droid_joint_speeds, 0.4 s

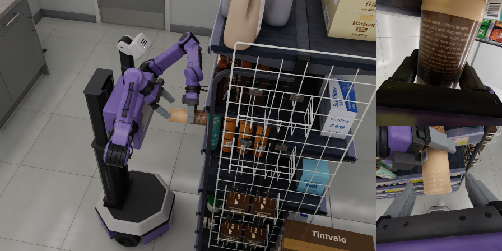R joints 154 57 104 131 72 130 30, 283 -159 1242, 70 3 -71, 4 -100 0, 94. L joints 131 18 87 97 117 58 65, 387 -162 1184, 11 -71 -69, -4 -70 71, 71. Torso joints 676. Camera 560 -1348 2368, -11 69 -71, 98 18 2

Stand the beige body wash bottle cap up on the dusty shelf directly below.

[-0.05, 0.54, -0.03, -0.23, 0.17, -0.11, -1.03, 0.00, 0.19, 0.14, -0.13, 0.40, -0.42, -0.53, 0.29, 0.45, 0.000]
